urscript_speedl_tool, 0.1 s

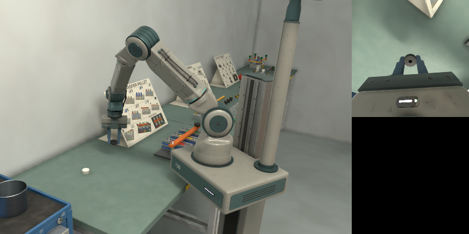R -245 608 1353, -3 100 -1, 99 3 16, 31. Base. Camera 691, 2 33 94, 100 -7 0

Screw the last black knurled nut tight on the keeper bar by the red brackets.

speedl(in_tool([-0.053, 0.220, -0.047, -0.02, -0.07, -1.20]), a=5)
rq_move(255)
set_base([0.000, 0.000, 0.00])
